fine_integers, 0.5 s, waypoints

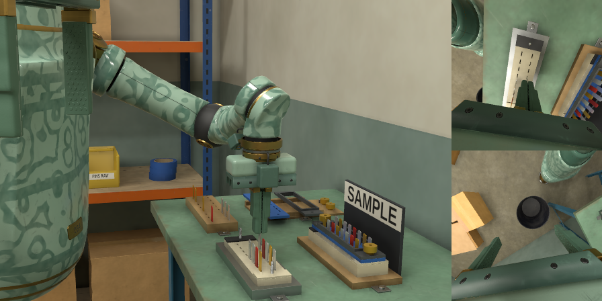R 341 -483 337, 0 0 -100, 0 100 0, 110. L 454 71 77, 0 1 -100, 92 39 0, 0. Base. Camera 528 -878 384, -14 97 -18, 99 14 1
34074,-48260,33681,0,-31412,5,11000,45443,7063,7706,-17294,-26119,-87,50,0,0,0

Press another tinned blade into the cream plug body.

34068,-48230,33686,0,-31417,0,11000,45476,7104,7097,-17303,-26197,-61,0,1,-5,-1
